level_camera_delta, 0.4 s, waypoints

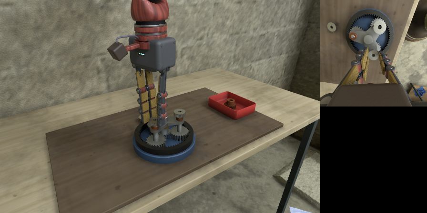R -21 246 428, 0 100 0, 70 0 -71, 27. Base. Camera 367, -2 46 89, 100 3 0

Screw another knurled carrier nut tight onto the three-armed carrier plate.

R500500500500526500492
